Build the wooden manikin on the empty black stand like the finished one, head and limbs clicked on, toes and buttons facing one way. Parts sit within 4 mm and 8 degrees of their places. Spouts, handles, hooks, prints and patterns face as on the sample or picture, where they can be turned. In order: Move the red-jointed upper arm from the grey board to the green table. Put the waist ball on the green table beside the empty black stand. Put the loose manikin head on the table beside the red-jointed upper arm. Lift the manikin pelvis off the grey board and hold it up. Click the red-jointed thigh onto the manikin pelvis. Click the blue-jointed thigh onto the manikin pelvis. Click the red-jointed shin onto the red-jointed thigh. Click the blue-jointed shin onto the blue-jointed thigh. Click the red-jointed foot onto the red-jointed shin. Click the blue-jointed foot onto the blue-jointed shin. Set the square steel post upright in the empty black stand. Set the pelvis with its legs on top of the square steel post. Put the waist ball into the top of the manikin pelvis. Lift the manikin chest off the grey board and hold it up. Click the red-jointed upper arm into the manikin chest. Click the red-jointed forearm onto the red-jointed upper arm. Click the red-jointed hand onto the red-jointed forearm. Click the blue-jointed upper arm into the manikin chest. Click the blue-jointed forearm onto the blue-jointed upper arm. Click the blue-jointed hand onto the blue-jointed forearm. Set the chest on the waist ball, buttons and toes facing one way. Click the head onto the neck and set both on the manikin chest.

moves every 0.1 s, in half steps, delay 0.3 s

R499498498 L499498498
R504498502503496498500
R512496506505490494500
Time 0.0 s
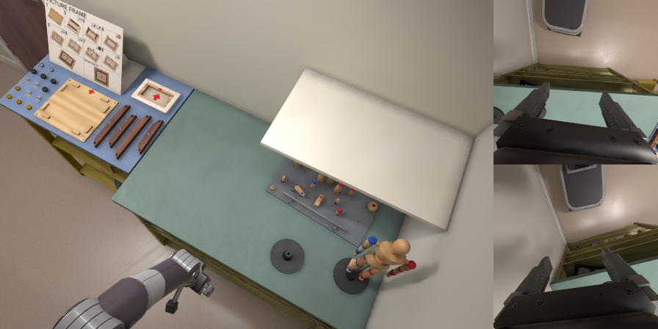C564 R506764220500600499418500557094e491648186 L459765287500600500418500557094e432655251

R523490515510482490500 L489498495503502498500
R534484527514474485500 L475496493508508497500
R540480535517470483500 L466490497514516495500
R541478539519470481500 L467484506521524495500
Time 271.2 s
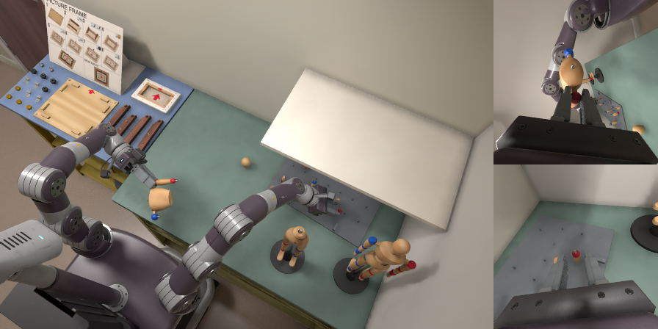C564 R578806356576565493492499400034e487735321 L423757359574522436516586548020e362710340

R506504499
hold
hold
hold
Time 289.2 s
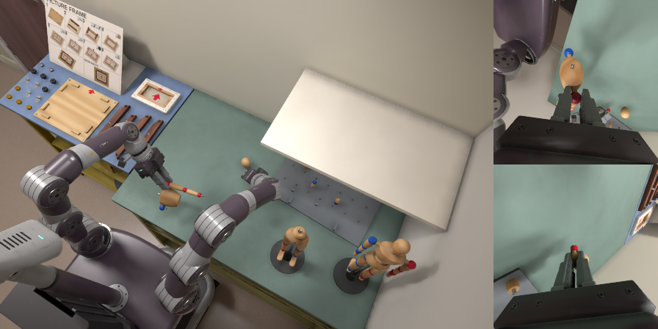C564 R493807390463574556430438536011e474724317 L428777368544581462525529592020e365709338

R452496470501508538500 L494492517522506499500
R455492471502510540500 L497496511513504499500
R459486469504510539500 L499498505
R463482468506510538500
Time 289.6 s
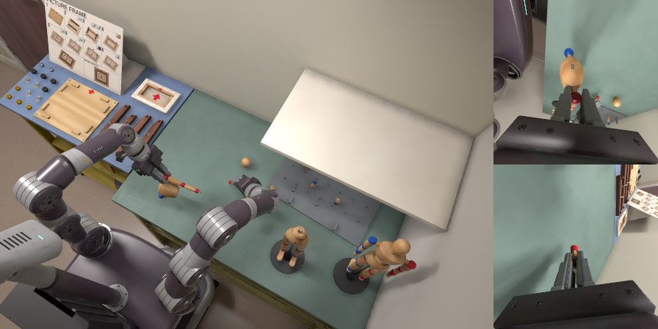C564 R482808385448561560453421540011e476725316 L426776374543588479533506594020e361709333

R465476467508510537500
R469472467509510539500
R473466465510510538500
R477462465512510537500e517500486
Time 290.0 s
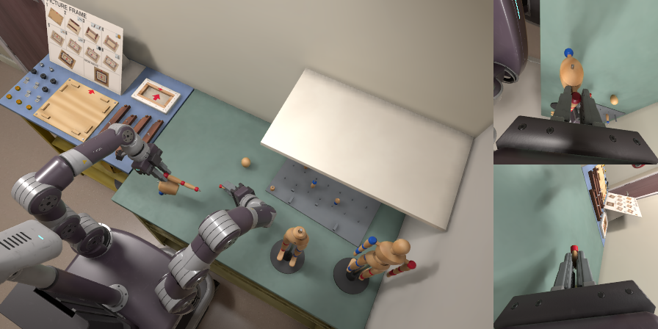C564 R473804378438541567483410539011e478725313 L426776375543589482534503594020e361709332

R480456461514510536500e515498482
R481450460514510536500e511498480
R480448458516506532500e506498478
R480448461515504526500e502496480
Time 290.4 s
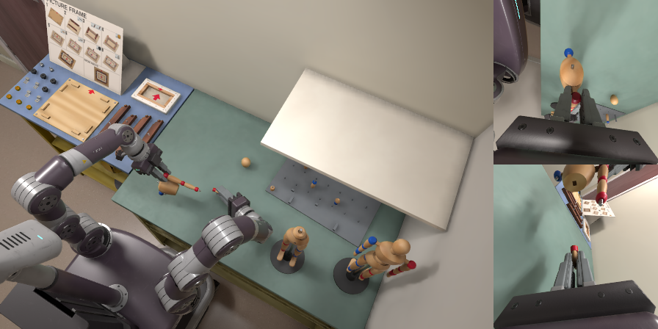C564 R469798371436521574508406533011e480725310 L426776375543589482534503594020e361708333

R479458473511502519500e499496487
R480470486509498511500
R487486494505498504500
hold
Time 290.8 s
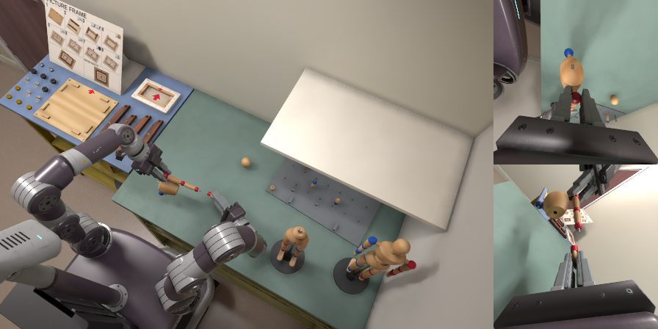C564 R466787363438499579529407522011e481724306 L426776375543589482534503594020e361708333

hold
hold
hold
hold
hold
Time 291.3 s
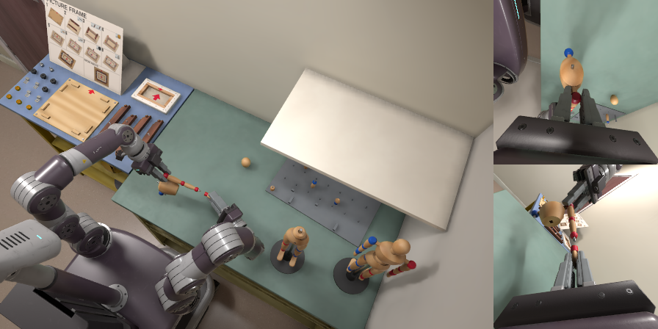C564 R464785362438495578532407520011e480723305 L426776375543589482534503594020e361708333

R494496501498498501500
R490494503498496501500
R489494504
R490494503501496502500
R494496501
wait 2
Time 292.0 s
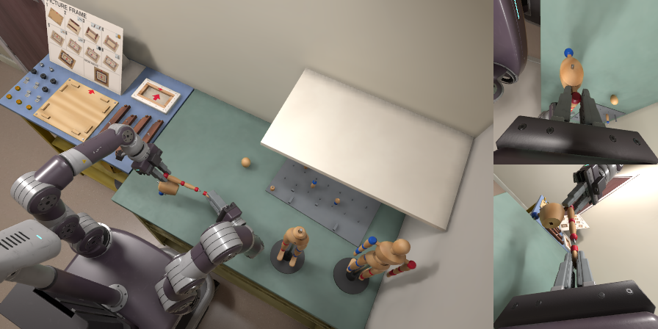C564 R462784363436496577532408521011e479723306 L426776375543589482534503594020e361708333

hold
R497498499499502498500
R496496500
R491496501500500500500
R488496503
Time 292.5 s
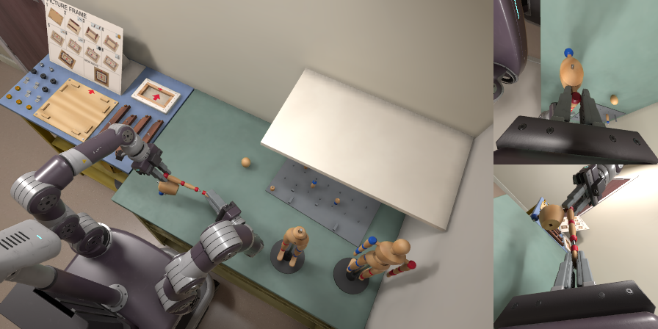C564 R462784363435495576533408521011e479723306 L426776375543589482534503594020e361708333

R486494504
R488494503
R489496502
hold
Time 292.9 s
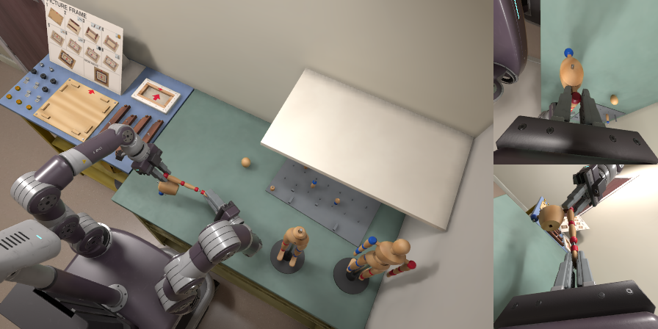C564 R460784364436495576533408522011e478722306 L426776375543589482534503594020e361708333

hold
hold
R496498500 L499498498
R494496501
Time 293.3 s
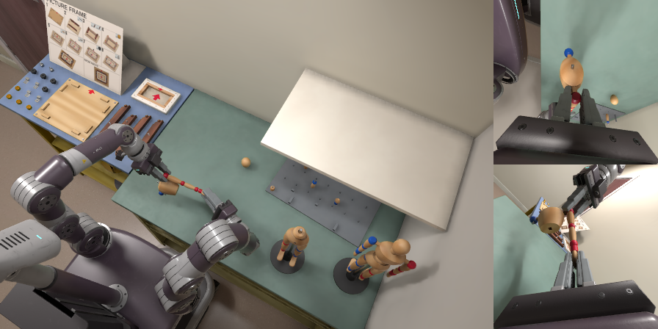C564 R459783365436495576533408522011e476721306 L426776375543589482534503594020e361708333

R490496503 L501500497
R489496504 L502502496
R489496504 L505502497
hold
R489496502
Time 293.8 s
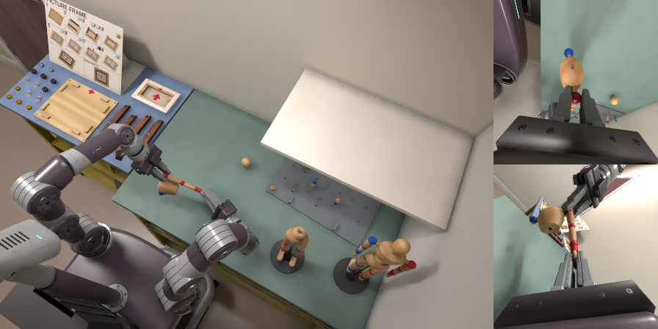C564 R458783365436495577533408522011e476721306 L426776375542589482534503594020e361708333

R489496502
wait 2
R492496502 L504500495
R494496501 L502500496
R497498499500500500500 L499498498500500500500
R499498498 L497498499
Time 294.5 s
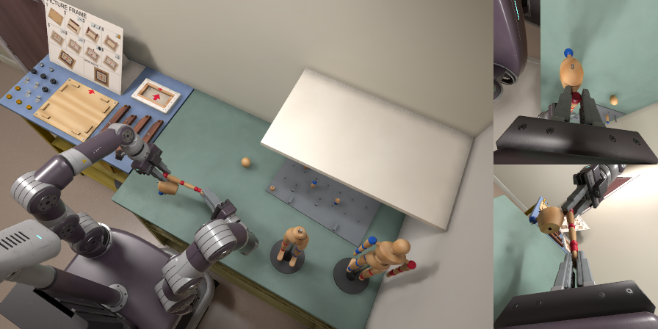C564 R458783365436496577533408522011e476721306 L426775375542589482534503594020e361708333

R501498497 L496498500
hold
L496496500501500502500
L496496500
